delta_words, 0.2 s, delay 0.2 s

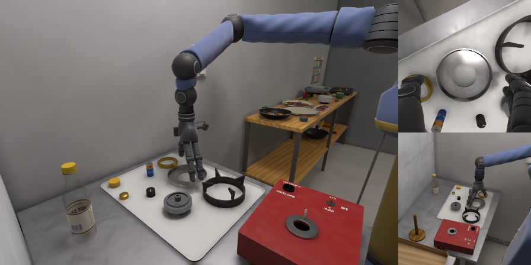R -46 383 719, 0 100 1, 34 1 -94, 152, tips 0 -99 172, 15 98 174, -15 98 174. Base. Camera 446, 0 33 94, 100 1 0

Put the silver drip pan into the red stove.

R left 4 down 19t500500500i500500499m500500499 B500500500
